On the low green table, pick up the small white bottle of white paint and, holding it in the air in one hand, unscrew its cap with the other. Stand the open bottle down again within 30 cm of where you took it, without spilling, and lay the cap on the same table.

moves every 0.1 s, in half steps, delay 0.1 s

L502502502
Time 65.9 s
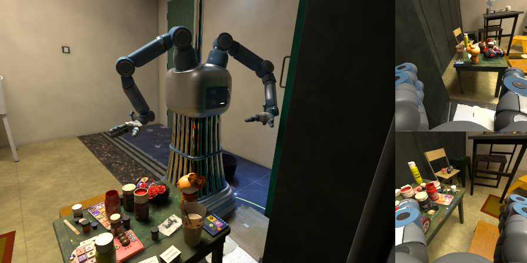C517 R409586508465522409408509537115t500428616i515570617m485570617e407502542 L592569537442511419419508559114t500572616i515429617m485429617e617499624

R500496488t500505500i500494500m500494500
R496488470t500511500i500488500m500488500
R492476444498502502500t500511500i500489500m500489500 L502504500
R486466422498502504500t500510499i500490499m500490499
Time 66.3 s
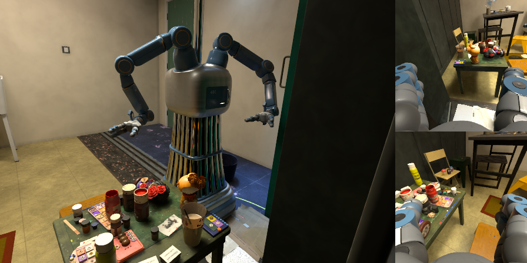C517 R407583501465521409408509538101t500437617i515560618m485560618e406499538 L592569537442511419419508558114t500572616i515429617m485429617e617499624

R483462406498502506500t500506500i500497500m500497500
R481460400498504506500t500507501i500495501m500495501
R481458400496504504500t500501500i500498500m500498500
R481456400496504504500t500503499i500497499m500497499
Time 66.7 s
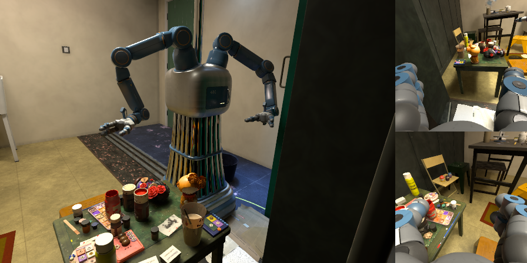C517 R403575480462518409408506540088t500444617i515555618m485555618e406489528 L592569537442511419419508558114t500572616i515429617m485429617e617499624

R481458400498504506500t500502499i500497499m500497499
R481458400498502506500t500510500i500493500m500493500
R481458400496502506500t500501500i500499500m500499500
R481460400498504506500
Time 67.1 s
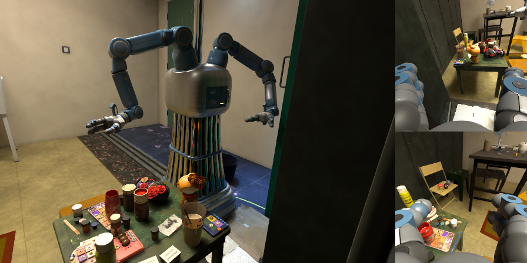C517 R399565457459514410409503542079t500449616i515551618m485551618e409481518 L592569537442511419419508558114t500572616i515429617m485429617e617499624

R479460400498504504500
R479460400498504504500e520492470
R479462404498504504500e512506486
R479466408498502504500e516514484
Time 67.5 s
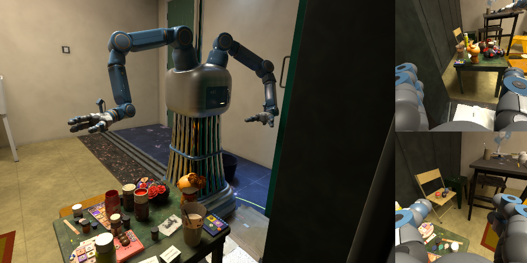C517 R394557435456511411410501544083t500447616i515552617m485552617e412478512 L592569537442511419419508558114t500572616i515429617m485429617e617499624

R482474424e516518486
R486482444500500502500e512524494
R490492472e506524502
hold
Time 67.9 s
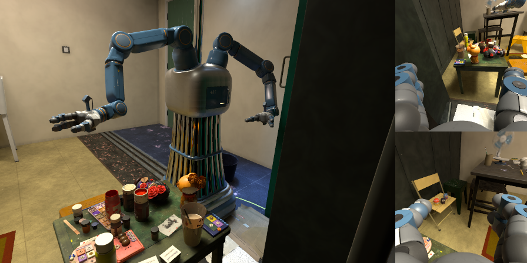C517 R390553421455511411411500545083t500447616i515552617m485552617e414479511 L592569537442511419419508558114t500572616i515429617m485429617e617499624

hold
hold
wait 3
R504500504
hold
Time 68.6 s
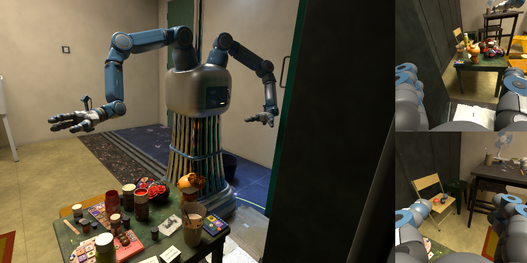C517 R390553422456511411411500545083t500447616i515552617m485552617e414479511 L592569537442511419419508558114t500572616i515429617m485429617e617499624

hold
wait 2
R502502502
R502506502e506522496 L502502500e506498500
R502510504e506524498 Le508498502
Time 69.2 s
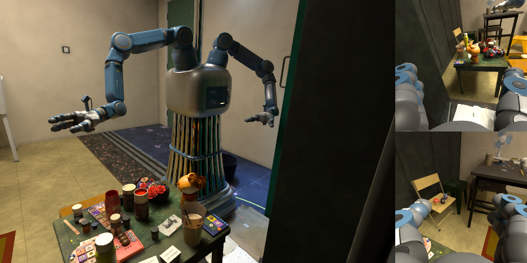C517 R390553422455511411411500545083t500447616i515552617m485552617e414480511 L592569537442511419419508558114t500572616i515429617m485429617e617499624

R502514504e506528498 Le508500504
R502516502e506532498 L502500502e508498504
R504520502e506536498 Le510500504
R502522502e506536496 Le510502506
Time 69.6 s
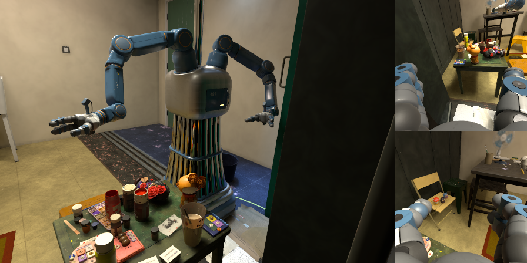C517 R390557422456511411411500545083t500447616i515552617m485552617e414484511 L592568537443511419419508558114t500572616i515429617m485429617e619500626

R502526502e506540496 Le510504506
R502528502e506544498 Le510502506
R502532502e506546498 Le510504506
R502534504e506548498 Le510504508
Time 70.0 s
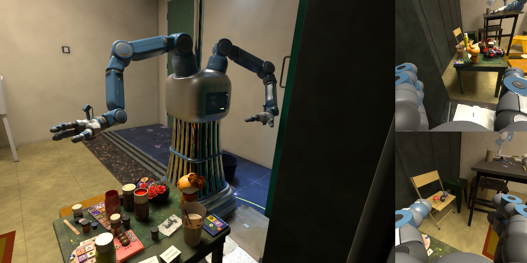C517 R390563422455511411411500545083t500447616i515552617m485552617e414491511 L592568537443511419419508558114t500572616i515429617m485429617e621501628

R502538504e506550498 Le510504508
R502538502e506552498 Le510506508
R502540502e506554496 Le510506508
R502540502e506556498 Le510506508
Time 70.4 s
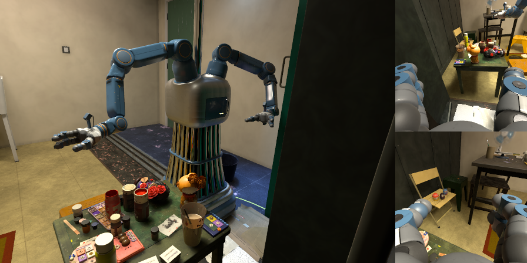C517 R390572422456511411411500545083t500447616i515552617m485552617e414499511 L592569537443511419419508558114t500572616i515429617m485429617e622503630

R502542502e506556498 Le508506506
R502544502e508558498 Le506506506
R502544502e510558496 Le506506504
R502542502e508556496 Le506506504
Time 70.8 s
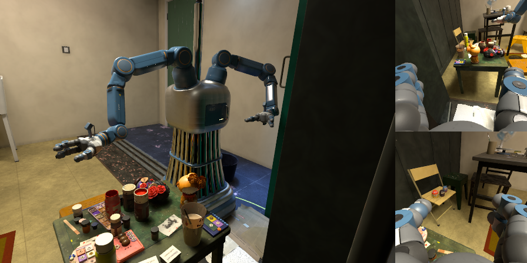C517 R390581422456511411411500545083t500447616i515552617m485552617e414509511 L592568537443511419419508558114t500572616i515429617m485429617e624505633

R502544504e508558498 Le504508506
R502536502e506550498 Le504506504
R502534502e506548498 Le504504502
R502536502e506550498 Le502506502
